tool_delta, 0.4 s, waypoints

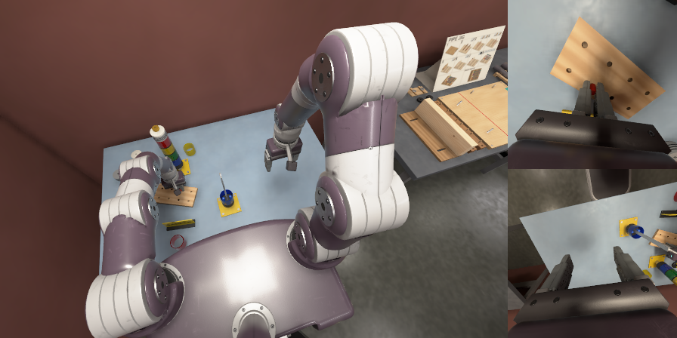R 88 608 367, 0 100 0, -95 0 -30, 76. L -363 962 435, 0 100 0, -95 0 -31, 12. Base. Camera 1000, 0 87 49, 100 0 0

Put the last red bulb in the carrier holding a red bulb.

R500500500 L581615445499500524489 B500500500
